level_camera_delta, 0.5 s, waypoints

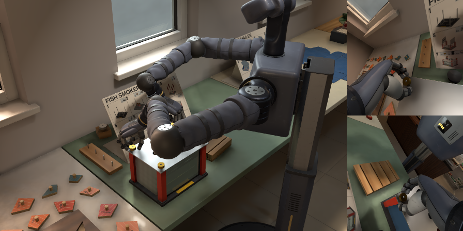R -12 878 1354, 0 100 1, 99 0 -17, 33, tips 15 23 125, 24 71 125, 6 70 125, -10 40 66, -21 39 59. L -167 879 1200, 1 100 0, 99 -1 -13, 31, tips 15 -23 124, 23 -70 126, 6 -69 124, -10 -40 66, -21 -39 60. Base. Camera 1062, -1 53 85, 100 1 0

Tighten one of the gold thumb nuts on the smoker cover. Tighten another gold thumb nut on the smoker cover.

R500500499500500500488t500507500i500493500m500493500r500499500l500500500 L500500500500500500489t500494500i500508500m500506501r500500500l500500500
